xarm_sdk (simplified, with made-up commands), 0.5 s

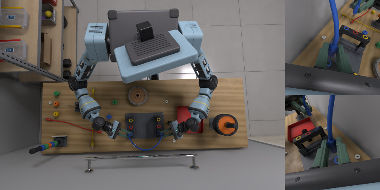R 566 -116 210, 39 86 -33, 91 -41 1, 17. L 570 115 208, 29 -86 -42, -95 -32 0, 17. Base. Camera 429 -27 1441, -10 1 -99, 3 100 1
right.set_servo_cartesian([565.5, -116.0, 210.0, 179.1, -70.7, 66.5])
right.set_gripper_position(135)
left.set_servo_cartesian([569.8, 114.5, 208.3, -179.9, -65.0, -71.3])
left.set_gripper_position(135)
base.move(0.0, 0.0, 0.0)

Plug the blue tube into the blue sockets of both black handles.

right.set_servo_cartesian([566.7, -111.1, 201.0, 179.1, -70.7, 66.5])
right.set_gripper_position(0)
left.set_servo_cartesian([569.7, 112.1, 198.8, -179.9, -65.0, -71.3])
left.set_gripper_position(0)
base.move(0.2, -0.2, 0.0)
